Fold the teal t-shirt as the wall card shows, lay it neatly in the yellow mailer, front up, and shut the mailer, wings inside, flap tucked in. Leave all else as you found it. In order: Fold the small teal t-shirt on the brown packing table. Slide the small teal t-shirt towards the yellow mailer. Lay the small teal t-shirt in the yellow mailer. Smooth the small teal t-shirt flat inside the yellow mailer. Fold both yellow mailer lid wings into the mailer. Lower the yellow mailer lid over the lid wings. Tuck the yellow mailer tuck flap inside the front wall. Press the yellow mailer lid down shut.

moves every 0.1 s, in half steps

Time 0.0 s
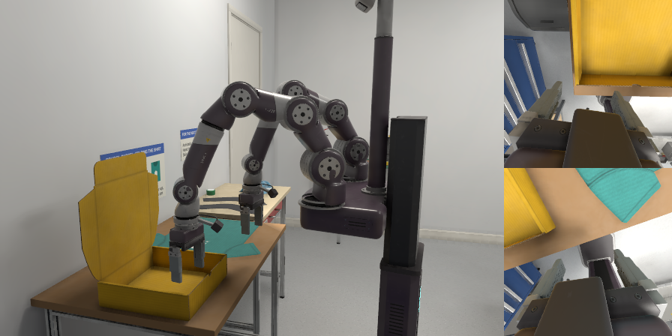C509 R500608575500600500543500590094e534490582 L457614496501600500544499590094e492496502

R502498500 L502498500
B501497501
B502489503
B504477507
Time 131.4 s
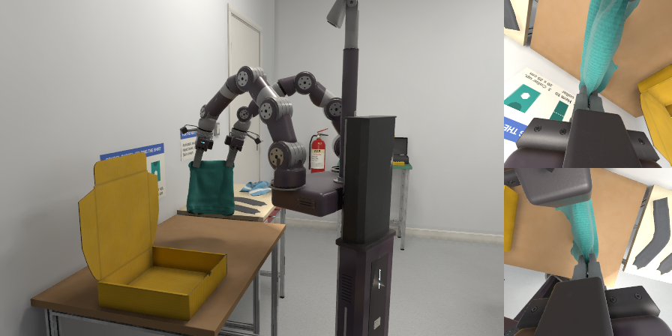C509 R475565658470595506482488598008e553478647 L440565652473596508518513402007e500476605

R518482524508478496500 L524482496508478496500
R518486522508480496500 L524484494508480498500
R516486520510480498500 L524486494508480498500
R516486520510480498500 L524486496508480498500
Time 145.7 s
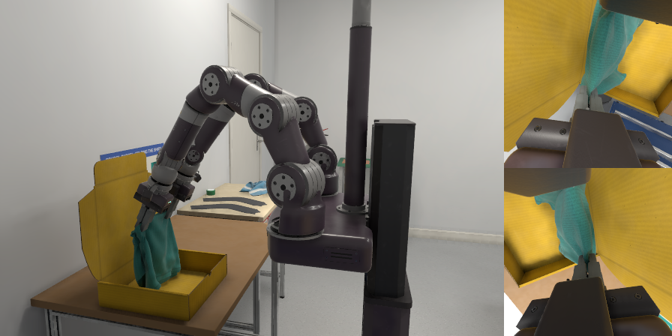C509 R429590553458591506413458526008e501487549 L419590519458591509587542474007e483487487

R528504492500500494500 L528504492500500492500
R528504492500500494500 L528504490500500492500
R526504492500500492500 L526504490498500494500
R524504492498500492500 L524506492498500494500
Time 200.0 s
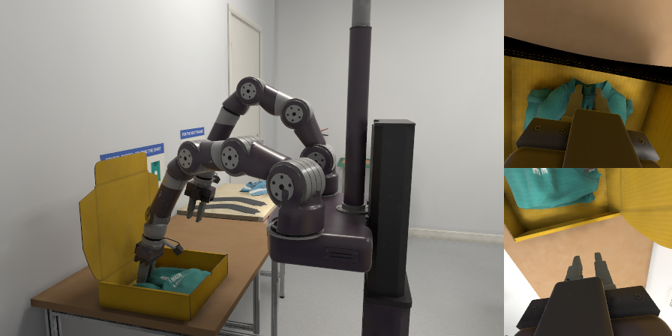C509 R448601581475597508408474528026e501489564 L412642540475597507529500596025e464534507

L500500500
hold
L500502498
L500502498
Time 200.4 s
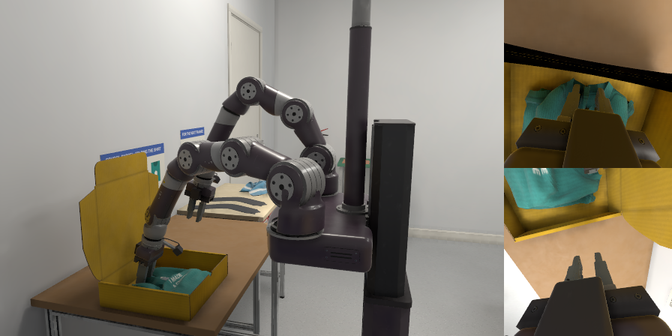C509 R448601581475597508408474528026e501489564 L412642540475597507529500596031e463534507

hold
hold
hold
L500502500
hold
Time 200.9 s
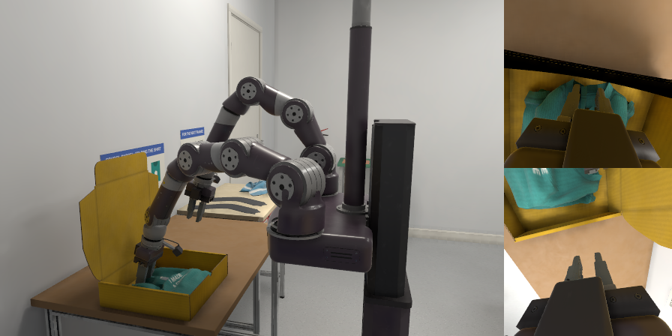C509 R448601581475597508408474528026e501489564 L412642540475597507529500596031e463535507

L502500498
R500498500
L500502498
hold
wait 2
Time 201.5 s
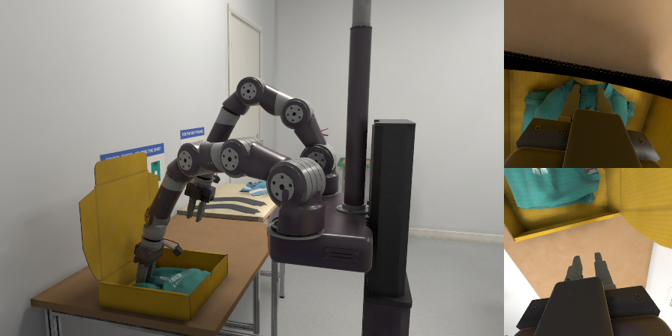C509 R448601582475597508408474528026e501489564 L412642540475597508529500596031e463535507

hold
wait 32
L502502498500500500507
L500502498
hold
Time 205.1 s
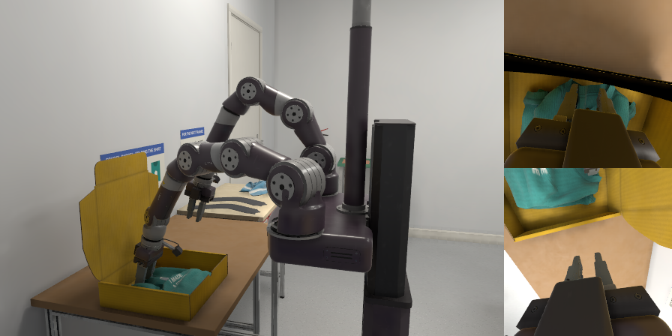C509 R448601582475597508408474528026e501489564 L412642540475597508529500596038e463535507

L502500498
hold
hold
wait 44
L500500498500500502506
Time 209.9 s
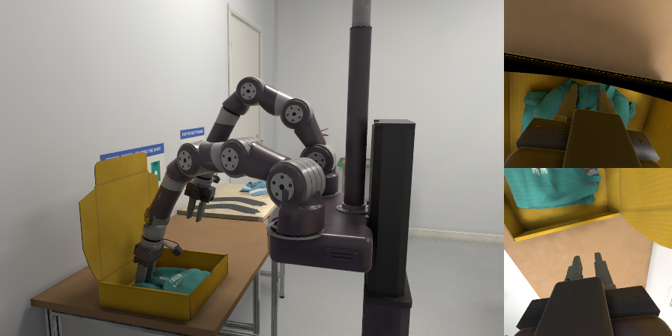C509 R448601582475597508408474528026e501489564 L412642540475597508529500596038e463535507

hold
hold
L504494498
L504494498500500500507
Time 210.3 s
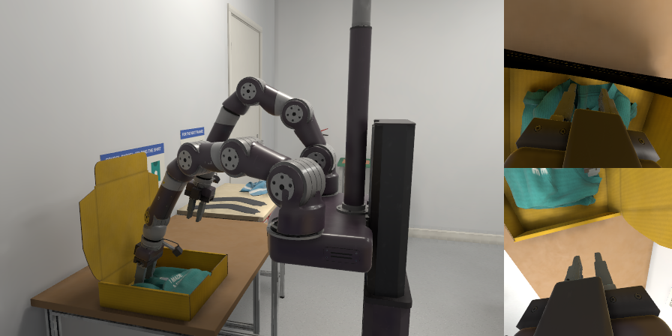C509 R448601582475597508408474528026e501489564 L412642540475596508529500596044e463534507

L500498500
L498500500
L500502500
L502502498500500500507
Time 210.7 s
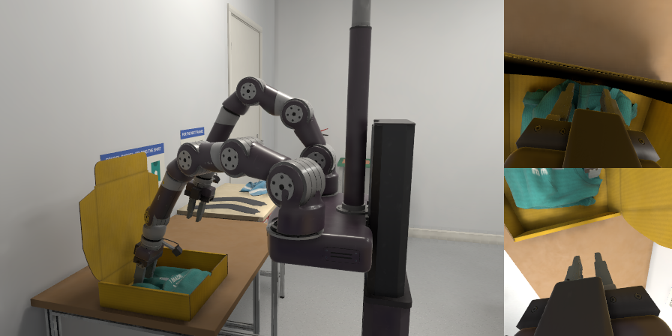C509 R448601582475597508408474528026e501489564 L412642540475596508529500596051e463535507

hold
L500500498
hold
L500500498500500500507
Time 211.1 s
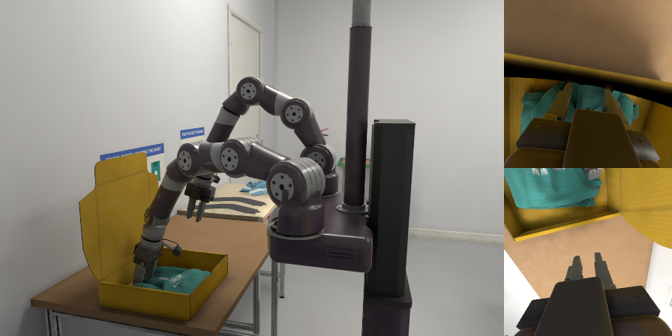C509 R448601582475597508408474528026e501489564 L411642540475596508529500596058e463535507

hold
L500502500
hold
L500500498498498500507
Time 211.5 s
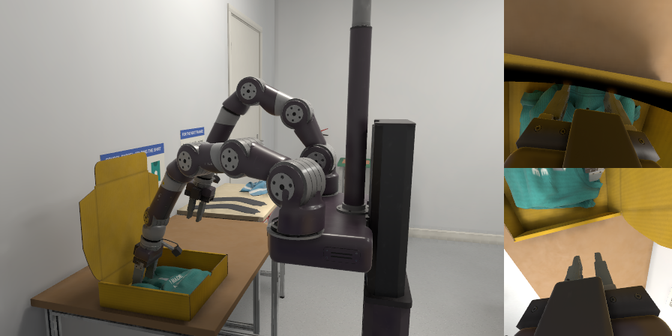C509 R448601582475597508408474528026e501489564 L411642540475596508529499596065e463535506

hold
L500500500500500502500
hold
L500500500500500500507
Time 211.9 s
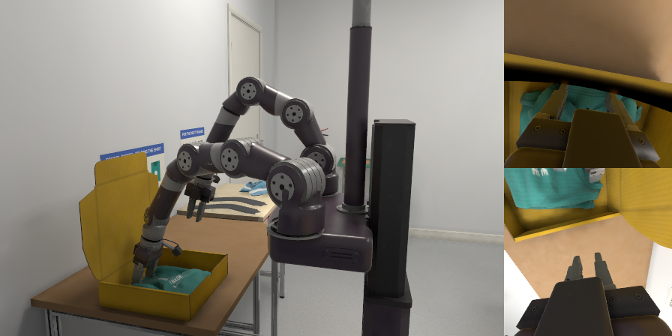C509 R448601582475597508408474528026e501489564 L411642540475596508529499596072e463535507

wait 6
L500502500
hold
L500500498
hold
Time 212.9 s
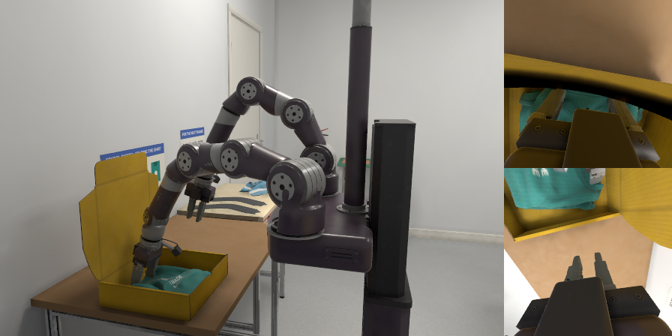C509 R448601582475597508408474528026e501489564 L411642540475597508529499596079e463535506

hold
L502490498
L500482498
L500468500498500502500
